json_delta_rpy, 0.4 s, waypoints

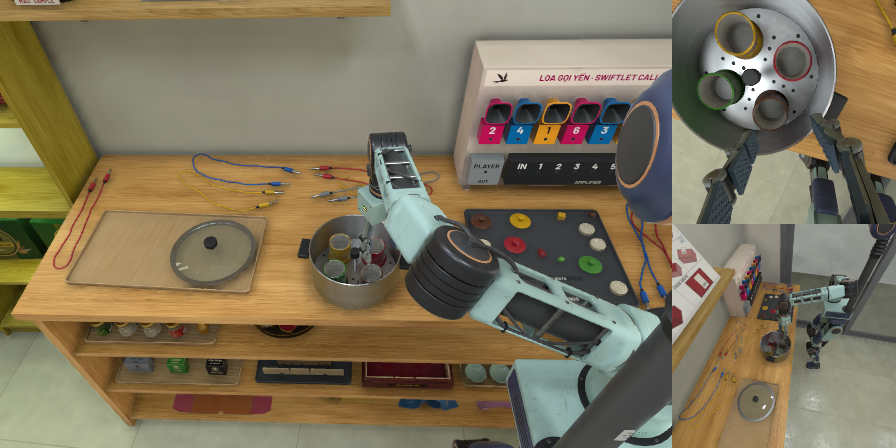R 399 388 160, 1 0 -100, 53 -85 0, 65. Base. Camera -319 443 1006, 68 4 -73, 3 -100 -3

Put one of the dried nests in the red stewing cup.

{"arm": {"position": {"x": 42.8, "y": -88.7, "z": 10.0}, "rotation": {"roll": -0.5, "pitch": 0.3, "yaw": 15.9}}, "base": {"forward": 0.0, "left": -0.4, "turn_left": 0.0}}
